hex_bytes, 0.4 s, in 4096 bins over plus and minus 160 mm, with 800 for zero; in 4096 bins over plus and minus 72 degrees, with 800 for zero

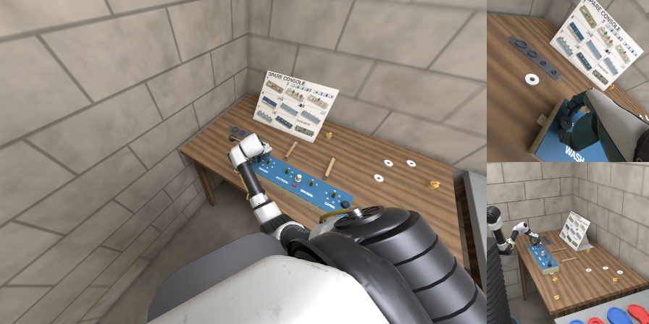R 72 630 510, 0 100 0, 50 0 87, 28, tips 14 25 124, 23 68 125, 6 68 125, -10 42 56, -22 42 51. Base. Head -25 52. Camera 704, 0 79 61, 100 0 0

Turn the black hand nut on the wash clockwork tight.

7FA7FB8027FF7F52C9B6C800800800800800800800800800800800800800800800800800800800800
